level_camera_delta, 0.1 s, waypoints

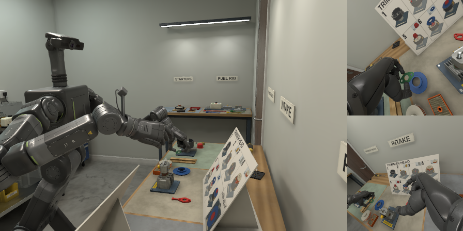R -58 239 798, 15 57 80, 98 0 -19, 46, tips 15 5 124, 15 88 125, 6 43 74, -10 40 66, -21 40 59. L 15 431 1152, 0 100 0, -97 0 26, 14, tips 17 -26 107, 17 -67 107, 6 -44 67, -10 -41 60, -22 -40 54. Base. Camera 1420, -1 20 98, 100 3 0

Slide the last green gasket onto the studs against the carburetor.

R500501500500499500501t500499500i500500500m500500499r500500500l500500500 L456462420500500501497t500500500i500503499m500500499r500500499l501500500 B500500500
